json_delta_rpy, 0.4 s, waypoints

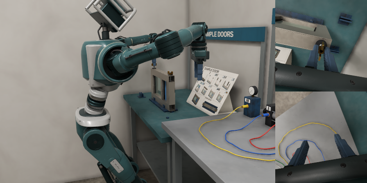R 399 -294 333, 0 0 -100, 29 96 0, 64. L 474 591 286, 0 0 -100, 0 100 0, 15. Base. Camera -157 -1377 546, 23 95 -22, 97 -25 -4

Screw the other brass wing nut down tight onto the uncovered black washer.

{"left": {"position": {"x": 0.1, "y": 0.0, "z": -4.4}, "rotation": {"roll": 0.0, "pitch": 0.0, "yaw": 0.1}, "grip": 0.07}}
